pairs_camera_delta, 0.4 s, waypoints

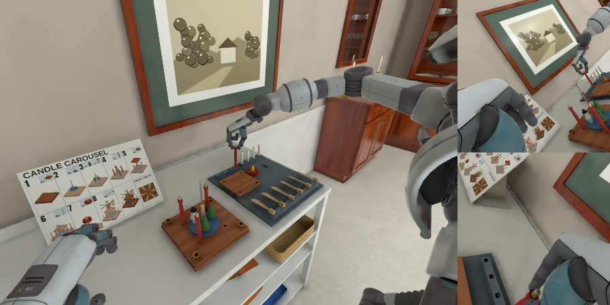R 36 -32 1153, -2 88 48, -99 -9 14, 2, tips 21 42 152, 24 75 154, 9 54 84. L -227 214 391, -5 52 85, 10 85 -51, 62, tips 22 -17 153, 30 -99 154, 6 -99 154. Camera 664, -2 -88 -47

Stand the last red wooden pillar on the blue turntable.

R: position x=+0 y=-17 z=-21 rotation rx=-0.2 ry=+0.1 rz=-0.9 grip=-1 thumb thumb_x=+1 thumb_y=+12 thumb_z=-4 index index_x=+2 index_y=-12 index_z=-4 middle middle_x=+0 middle_y=+0 middle_z=-4 | L: position x=+0 y=-1 z=+0 grip=+1 thumb thumb_x=+0 thumb_y=-1 thumb_z=+0 index index_x=+0 index_y=+0 index_z=+0 middle middle_x=+0 middle_y=-1 middle_z=+0
